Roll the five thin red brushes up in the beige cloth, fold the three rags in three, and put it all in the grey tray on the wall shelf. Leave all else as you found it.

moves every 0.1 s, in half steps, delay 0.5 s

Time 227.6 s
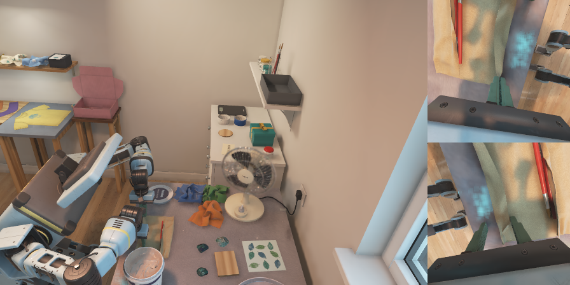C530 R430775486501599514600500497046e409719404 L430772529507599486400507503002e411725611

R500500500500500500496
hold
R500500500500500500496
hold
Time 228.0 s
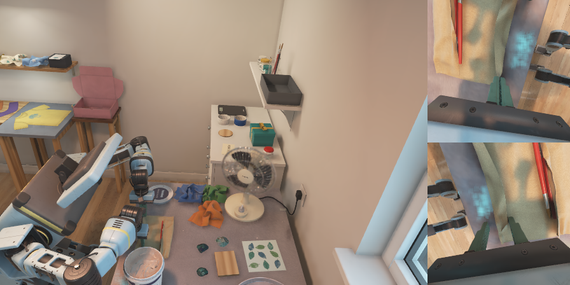C530 R430775486501599514600500497038e409719404 L430772529507599486400507503002e411725611

R500500500500500500496
hold
R500500500500500500496
hold
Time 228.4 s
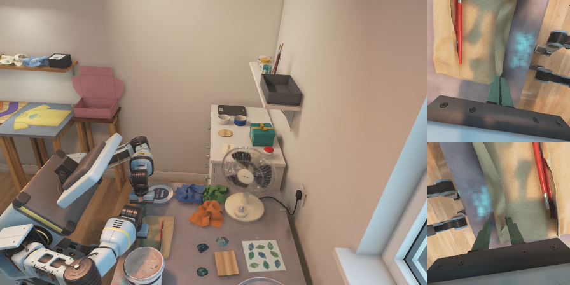C530 R430775486501599514600500497030e409719404 L430772529507599486400507503002e411725611

R500500500500500500496
hold
R500500500500500500496
hold
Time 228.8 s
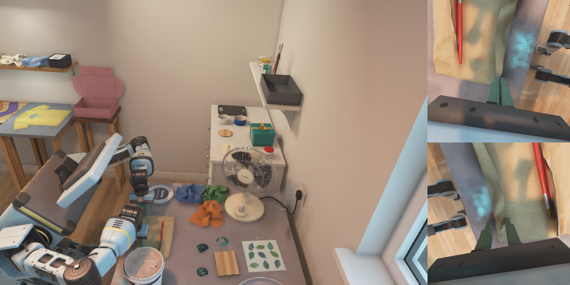C530 R430775486501599514600500497022e409719404 L430772529507599486400507503002e411725611

R500500500500500500496
hold
R500500500500500500497
hold
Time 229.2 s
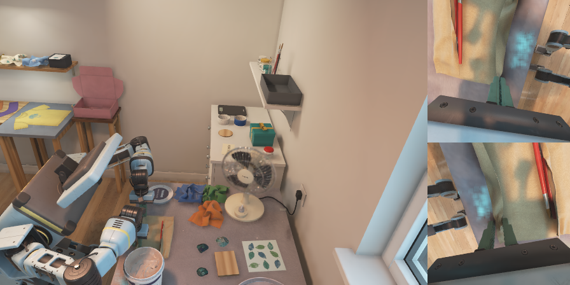C530 R430775486501599514600500497014e409719404 L430772529507599486400507503002e411725611

R500500500500500500497
hold
hold
hold
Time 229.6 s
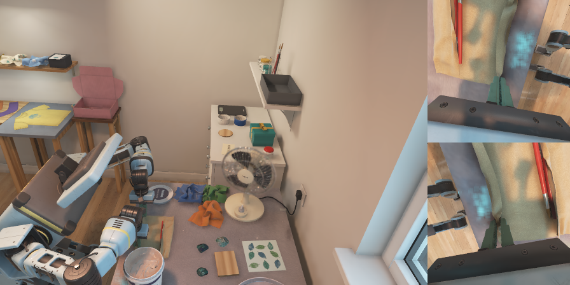C530 R430775486501599514600500497006e409719404 L430772529507599486400507503002e411725611

R502488499502500492500 L504494501499500496500
R505478497504500484500 L506488499498500493500
R507472498504498483500 L508482500496500491500
R509470498505500481500 L510478500495500488500
R515466499502500476500 L516472500497500481500
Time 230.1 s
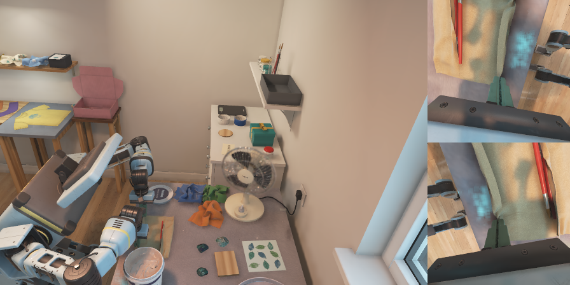C530 R430775486501599514600500497002e409719404 L430772529507599486400507503002e411725611

R519460498499500469500e491484496 L521466499498500473500
R525460500498500467500e496496493 L525462498497500468500
R529460499499500469500e499504496 L529460499497500468500
R533462498499500471500e502510499 L533462498499500469500
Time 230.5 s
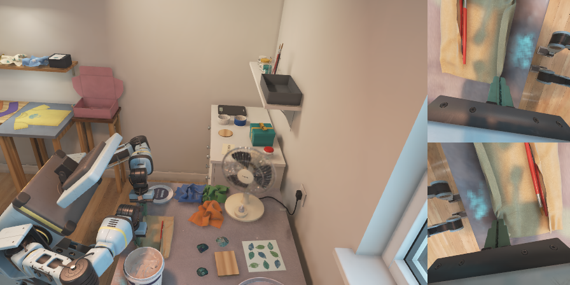C530 R431770486511598516599489497002e406716402 L431769529512598483401513503002e410724613

R535464498499500471500 L537464499499500469500
R537470499499500471500 L539468499499500471500
R539472499498500473500 L539470499498500473500
R535478498499500479500 L535478498499500479500
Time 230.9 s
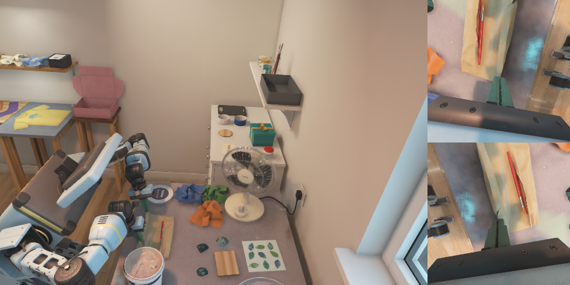C530 R435762486533593516595468497002e405715401 L436762529531593482405532503002e408720614

R532482497499500485500 L531482499499500485500
R529486499499500489500 L529486499500500490500
R527490498500500490500 L527488498500500492500
R525490500500500490500 L525490498500500492500e500496498
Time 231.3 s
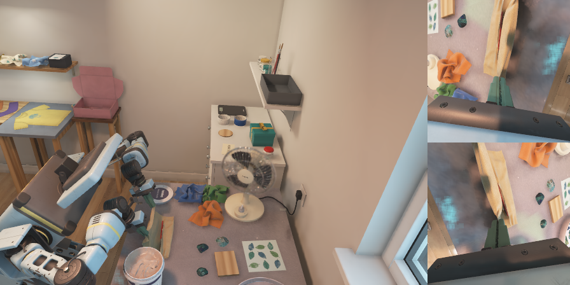C530 R443755485551584516586448497002e405714400 L444754528551584481415552502002e407718614

R523490499500500492500 L523490499500500492500e499492498
R516490500 L519488498499500494500
R515492499 L515492499
R511494499500500498500 L513492499
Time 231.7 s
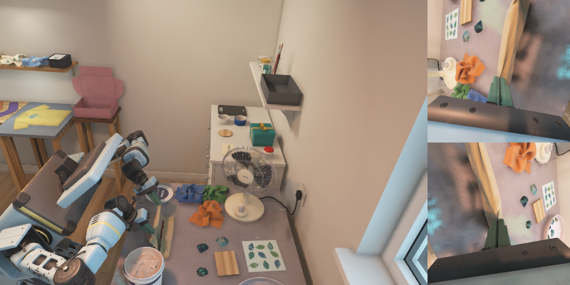C530 R450751485560579515580440498002e405714401 L451750528559578481420560502002e407718614

R508494500 L510492500
R508492500 L508492500
R508492500 L508494500
L506496499
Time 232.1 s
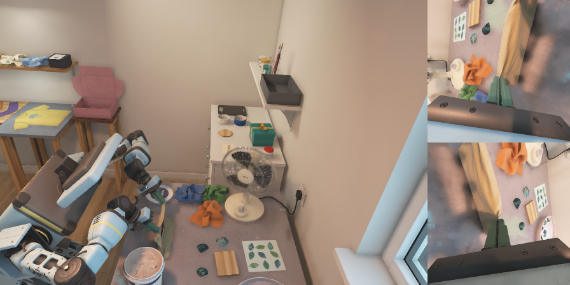C530 R454749485563576515577436497002e405714401 L455748528563575481423564502002e407717613

hold
hold
hold
R502494500 L502498500
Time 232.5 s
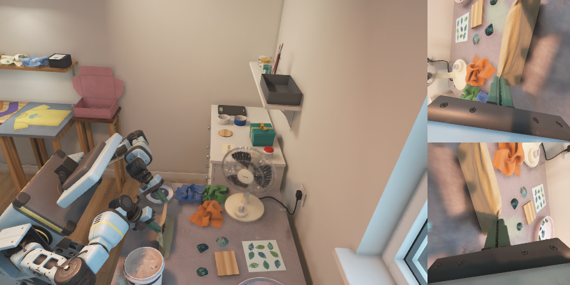C530 R456748485564575516576436497002e405714401 L457747528563575481423564502002e408716613

R504490499 L504494501
R504488499 L504492499
R504488499e502504500 L504492499
R504488501e506508508 L504492499
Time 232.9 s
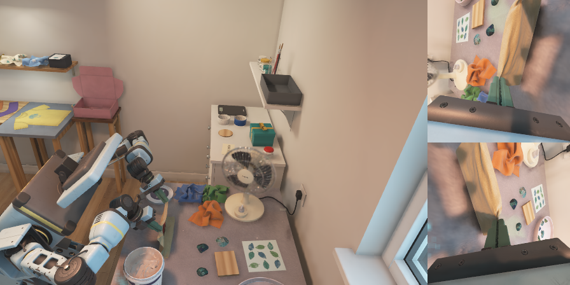C530 R457747485564575516576436497002e405714401 L458746528563575481423564502002e408716613

R504488501e507510506 L504494501
R502488500e503502505 L504494501
R502488500500500500500e501500502 L504494499
R502494500 L504496499
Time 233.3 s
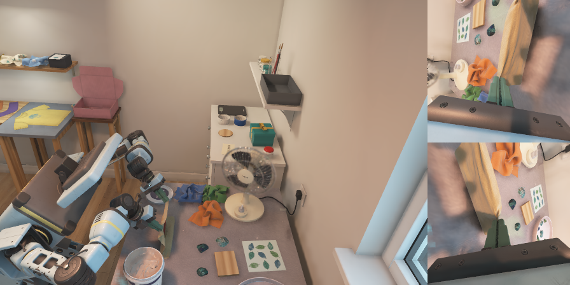C530 R457745485564575516576435497002e405714402 L459745528563576481423564502002e408716612

hold
hold
hold
hold
